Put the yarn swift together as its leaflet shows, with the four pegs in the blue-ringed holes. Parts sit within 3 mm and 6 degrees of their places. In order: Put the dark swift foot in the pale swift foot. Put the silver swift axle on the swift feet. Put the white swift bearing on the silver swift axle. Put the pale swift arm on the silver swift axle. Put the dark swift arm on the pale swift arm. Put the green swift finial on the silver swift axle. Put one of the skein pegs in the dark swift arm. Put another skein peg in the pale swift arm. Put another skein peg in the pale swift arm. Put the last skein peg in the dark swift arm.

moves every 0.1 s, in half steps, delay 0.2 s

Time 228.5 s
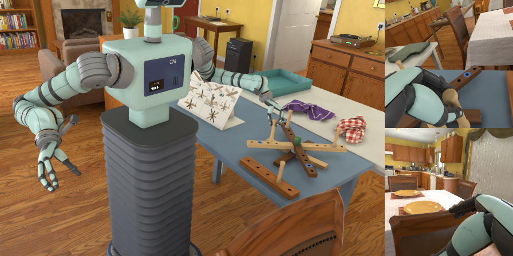C528 R428622408566566463476472407081t513490603i518589604m503590605e361618502 L601654566489588453404502528009t513471604i521449605m505449605e529621638

L478514518
hold
hold
hold
hold
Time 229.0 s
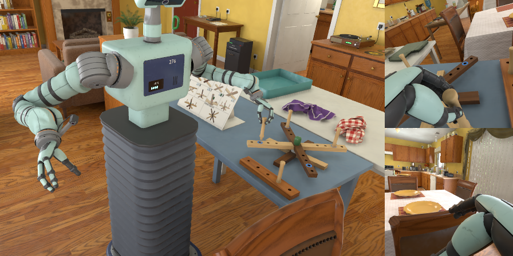C528 R428622408566566463476472407081t513490603i518589604m503590605e361618502 L594657574488589455405503532009t513471604i521449605m505449605e517617643

L500498500
L500504500502500501500
L498516499504500501500
L498516499504500501500
L500506500
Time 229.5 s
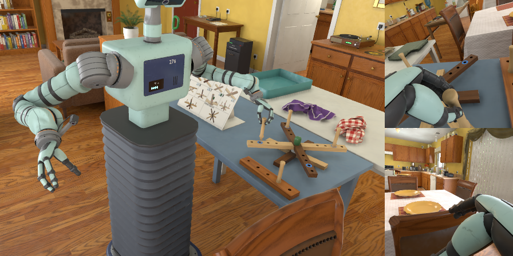C528 R428622408566566463476472407081t513490603i518589604m503590605e361618502 L593659575487589456405502532009t513471604i521449605m505449605e517618643

hold
L501500498
hold
L501502496
L503508497
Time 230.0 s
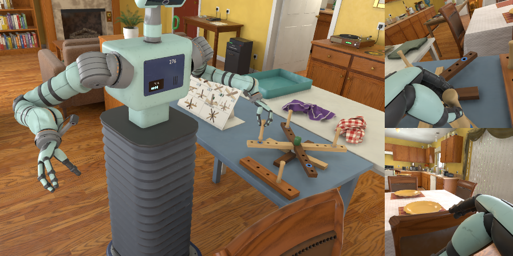C528 R428622408566566463476472407081t513490603i518589604m503590605e361618502 L593660575487589457405502532009t513471604i521449605m505449605e516618642

L503512497
L503514499
L500514500
L501512498
L503508499
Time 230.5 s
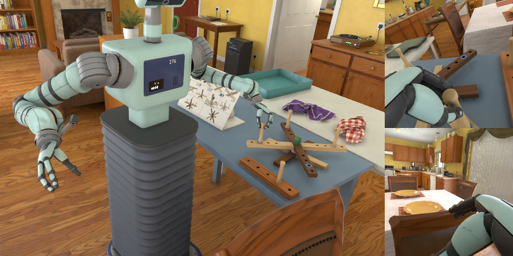C528 R428622408566566463476472407081t513490603i518589604m503590605e361618502 L593664574487589457405502532009t513471604i521449605m505449605e516620641

L503504499
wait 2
L501498498
hold
Lt500494498i499503499m500503499
Lt501500500i500501500m500501500
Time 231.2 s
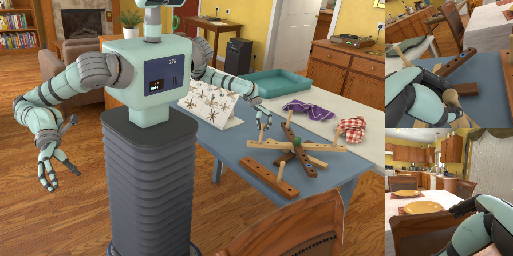C528 R428622408566566463476472407081t513490603i518589604m503590605e361618502 L593666574487589457405502532009t513471604i521449605m505449605e516621641

Lt500501500i500499500m500499500
Lt500501500i500498500m500498500
Lt500502500i500497500m500497500
Lt500502500i500497500m500497500
Lt500509500i500492500m500492500
Lt500509500
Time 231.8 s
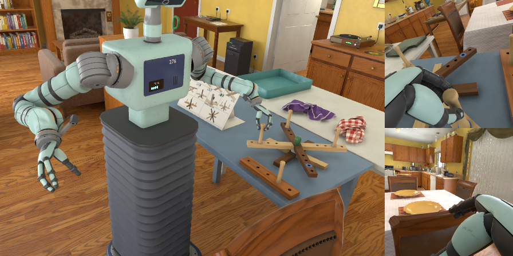C528 R428622408566566463476472407081t513490603i518589604m503590605e361618502 L593666574487589457405502532014t513473605i521447605m505446605e516621641

hold
hold
Li499499500
hold
L502486501
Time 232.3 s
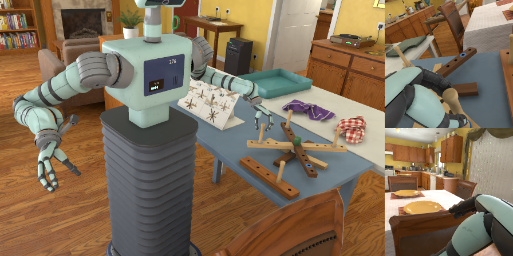C528 R428622408566566463476472407081t513490603i518589604m503590605e361618502 L593666574487589457405502532031t513482605i521439605m505439605e516621641

L505466506
L503452509e504476516
L503448509
L505460506
L504480501
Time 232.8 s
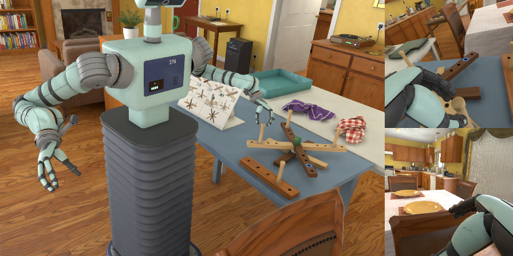C528 R428622408566566463476472407081t513490603i518589604m503590605e361618502 L594658576487589457405502532031t513483605i520439605m505439605e516617643

hold
hold
hold
L520486481t500502500i500498500m500498500
L542474459
L559478437500496500500
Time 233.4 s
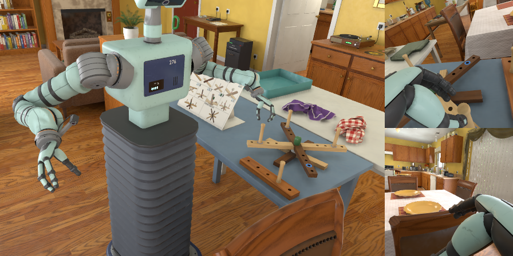C528 R428622408566566463476472407081t513490603i518589604m503590605e361618502 L594654577487589457405502532031t513483605i520439605m505439605e517614645

L567486420500494500500e591526463
L561494410497492501500e587536449
L547500403497488501500e577540440
L526504397497482501500e561550433
L508508394496478501500
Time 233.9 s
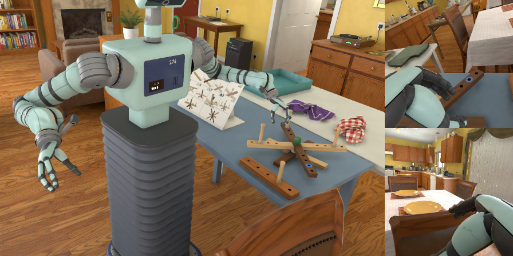C528 R429622408566566463476472407081t513490603i518589604m503590605e361618502 L609650559488589456404501528035t513484604i520437605m505437605e540618637

L489514394496476501500
L472518395496476501500
L460524400496476501500
L457530409496476501500
L464534428496482499500
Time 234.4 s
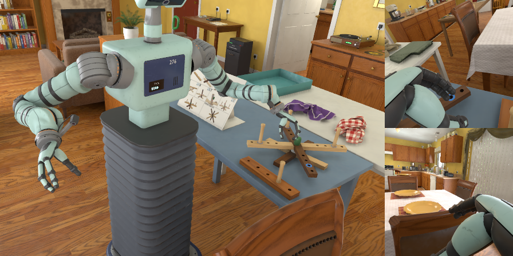C528 R428622408565566463476472407081t513490603i518589604m503590605e361618502 L609655528497587451400500506035t513484604i520437605m505437605e550639610

L474536450496488499500
L487522475
L497506495
L501500503
hold
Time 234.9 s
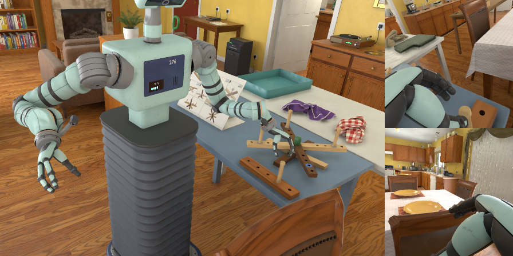C528 R428622407566566463476472407081t513490603i518589604m503590605e361618502 L601663513504586449400500493035t513485604i520437605m505437605e544647598

hold
hold
L502522494
L501546490500498500500
L502552488
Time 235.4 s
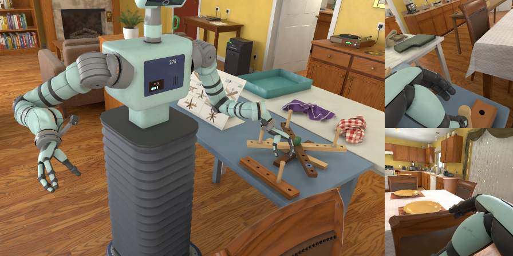C528 R428622408566566463476472407081t513490603i518589604m503590605e361618502 L602664513504586448400500493035t513485604i520437605m505437605e544647598

L502546488
L500526492
hold
hold
hold
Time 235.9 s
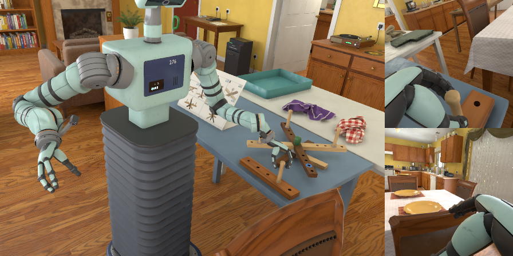C528 R428622408566566463476472407081t513490603i518589604m503590605e361618502 L602675510504586449400500493035t513485604i520437605m505437605e542649596

Lt500494500i500505500m500505500
Lt500488500i500511500m500511500
Lt500488500i500511500m500512500
Lt500494500i500507500m500506500
Lt500495499i500502499m500502499
Lt501491497i500504499m500504498
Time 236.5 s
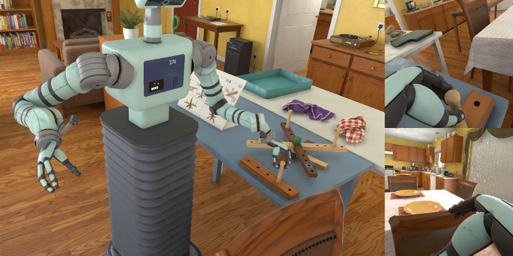C528 R428622408566566463476472407081t513490603i518589604m503590605e361618502 L602675510504586449400500493014t513474605i520447605m505447605e542649596

Lt501487495i499506498m500506497
Lt501489496
L502492501i499506498
L502478501
L500468500
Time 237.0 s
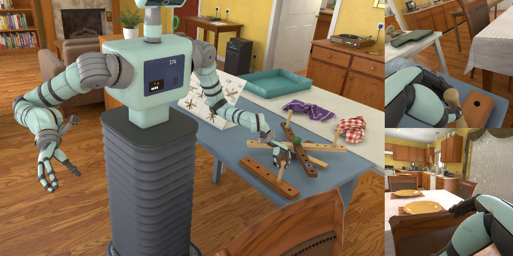C528 R428622408566566463476472407081t513490603i518589604m503590605e361618502 L602675510504586449400500493010t513471603i520448605m505448604e542649596

L500464500
L509460505502498501500e516494496
L526450512502492501500e523492493
L543446522502486501500
L563452532503480499500
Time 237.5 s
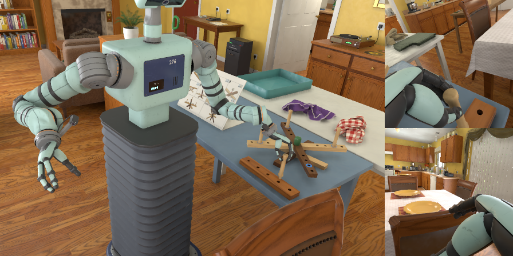C528 R428622408566566463476472407081t513490603i518589604m503590605e361618502 L603665511505586449400500491010t513471603i520449605m505448604e544648595

L576464538505476497500
L582474540505474497500
L582482540504474499500e536484486
L582492540504474499500e537482488
L572502537505476497500
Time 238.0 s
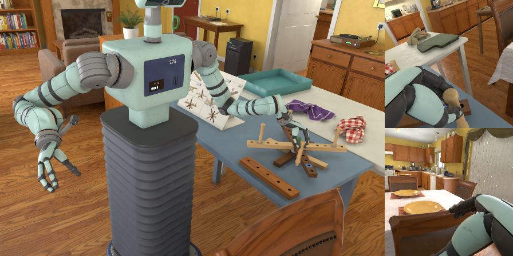C528 R428622408566566463476472407081t513490603i518589604m503590605e361618502 L623655521515587454404501471010t513471603i520449605m505448604e551646590

L554510529504482499500
L533512516503488499500
L515504507
L503500503
L499498502
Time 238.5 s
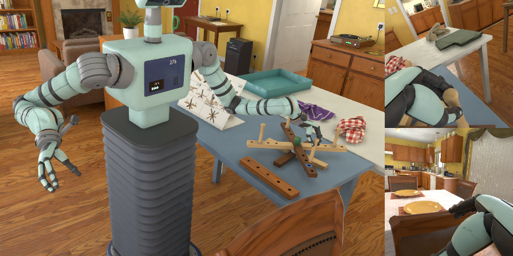C528 R429622408566566463476472407081t513490603i518589604m503590605e361618502 L638657528523589460411503455010t513471603i520449605m505448604e558642587

hold
hold
L498510499
L496520499
L498512499
hold
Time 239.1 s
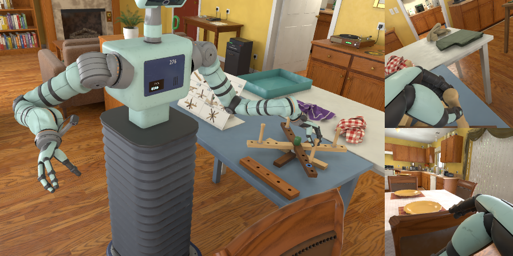C528 R428622408566566463476472407081t513490603i518589604m503590605e361618502 L638658528523589460411503455010t513471603i520449605m505448604e558643588

L500498500
hold
L500500500
L500506500
L500512500498500499500
L500514500
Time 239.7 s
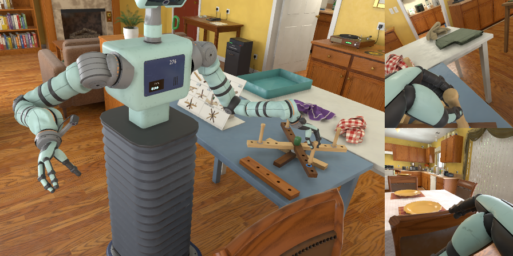C528 R428622408566566463476472407081t513490603i518589604m503590605e361618502 L638661528523589460411503455010t513471603i520449605m505448604e557643588

L500512500
L500512500
L500510500
L499506502
L499502502
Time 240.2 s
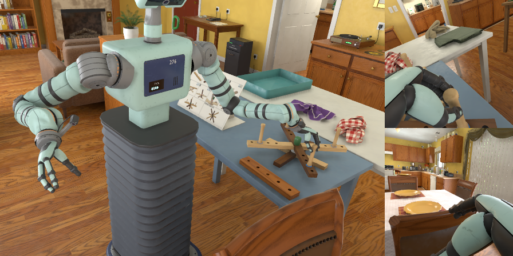C528 R428622408566566463476472407081t513490603i518589604m503590605e361618502 L638665528524588459411503455010t513471603i520449605m505448604e556643588

L500500500
hold
hold
Lt501493498i499505498m500504498
Lt500498500i500502500m500501500
Lt500501500i500499500m500499500
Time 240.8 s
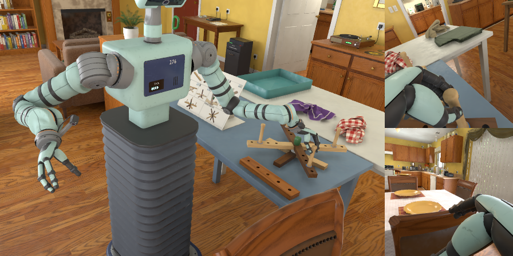C528 R428622408566566463476472407081t513490603i518589604m503590605e361618502 L638666528524588459411503455010t513471603i520449605m505448604e556644589

Lt500501500i500498500m500498500
Lt500501500i500498500m500498500
Lt500502500i500497500m500497500
Lt500506500i500494500m500494500
Lt500508500i500493500m500493500
Lt500508500
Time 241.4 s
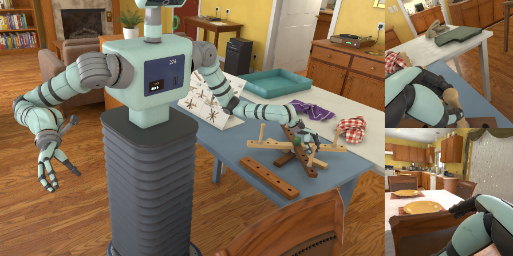C528 R428622408566566463476472407081t513490603i518589604m503590605e361618502 L638666528524588459411503455015t513473604i520446605m506446605e556644589

hold
hold
Lm500499501
L499494502
L496476505i500499500e504494508
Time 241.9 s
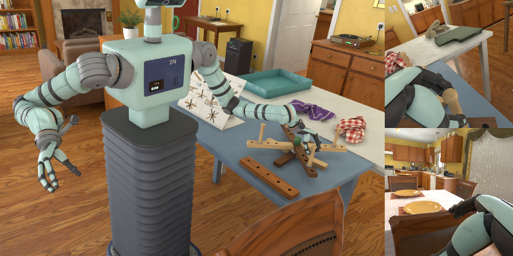C528 R428622408566566463476472407081t513490603i518589604m503590605e361618502 L638666528524588459411503455031t513482604i520439605m506439605e556644589

L495456509e506494508
L495448511e505496504
L495452511
L496470505
hold
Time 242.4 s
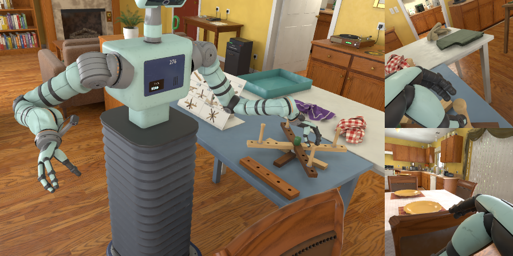C528 R428622408566566463476472407081t513490603i518589604m503590605e361618502 L637657530524588459411503455032t513482604i520438605m506438605e557643590

hold
hold
L485482493500508500500
L469466484500518500500
L455466478500526500500
L444474472500532500500
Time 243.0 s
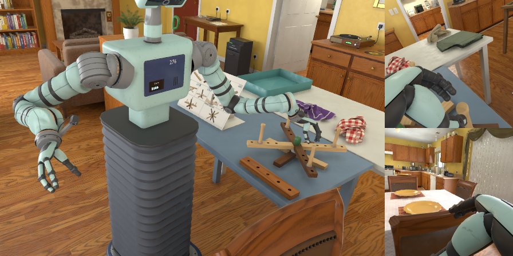C528 R429622408566566463476472407081t513490603i518589604m503590605e361618502 L635653530523588458409503458032t513482604i520438605m506438605e557643590

L441482467499534502500e495496522
L441486467499534502500
L441488467499536502500
L439492467499536502500
L439494467499534502500
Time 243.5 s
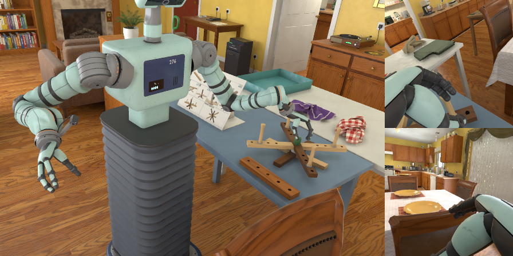C528 R428622408566566463476472407081t513490603i518589604m503590605e361618502 L620647522510588454401503485032t513482604i520438605m506438605e555642594

L441496467499534504500
L439498467499536504500
L439498467499536502500
L440500465499536502500
L442500465501536503500
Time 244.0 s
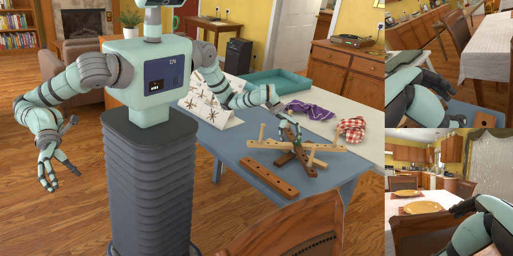C528 R428622408566566463476472407081t513490603i518589604m503590605e361618502 L602646513493588454402502518032t513482604i520438605m506438605e554642598

L442502465501536503500
L440506465499534502500
L439510467499534502500
L443514468499534502500
L454520473499528502500
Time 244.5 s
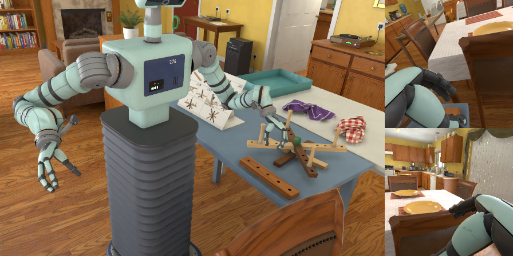C528 R428622408566566463476472407081t513490603i518589604m503590605e361618502 L585647503478589459413501549032t513482604i520438605m506438605e555641597

L467524479499520502500
L482514490499510502500
L494504498
hold
L502498501
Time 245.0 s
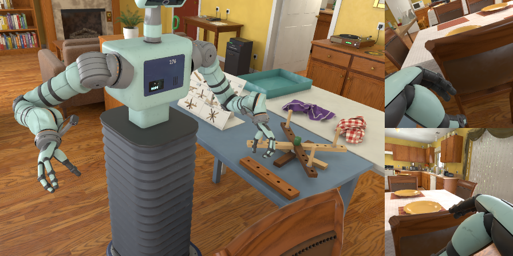C528 R428622407566566463476472407081t513490603i518589604m503590605e361618502 L573652497469588465426500567032t513482604i520438605m506438605e555642595

hold
hold
hold
hold
hold
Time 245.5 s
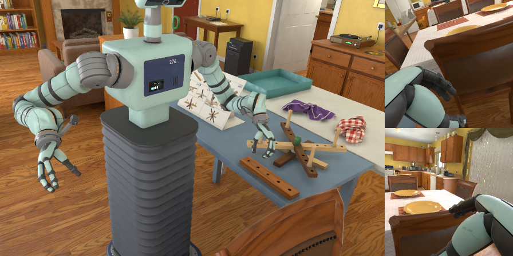C528 R428622408566566463476472407081t513490603i518589604m503590605e361618502 L573652497469588465426500567032t513482604i520438605m506438605e554643595

hold
hold
hold
hold
hold
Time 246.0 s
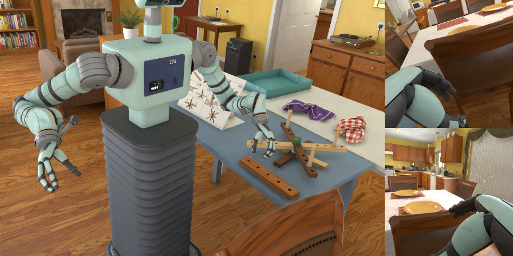C528 R428622408566566463476472407081t513490603i518589604m503590605e361618502 L573652497469588465426500567032t513482604i520438605m506438605e554643595

done
